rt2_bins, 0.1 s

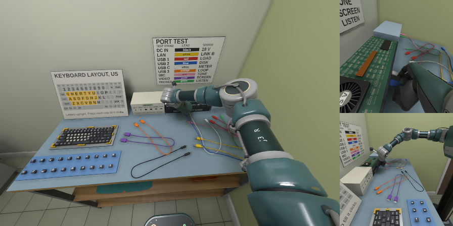R 677 -141 40, 42 -1 -91, -18 -98 -7, 3, tips 13 35 106, 18 59 109, 6 45 62, -10 43 55, -22 42 51. Base. Head -4 45. Camera 133 -8 569, 70 -5 -71, -7 -100 0

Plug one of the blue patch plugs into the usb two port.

0 128 128 128 128 128 128 255 128 128 128 128 128 128 128 128 128 128 128 128 128 128 128 128 128 128 128 128
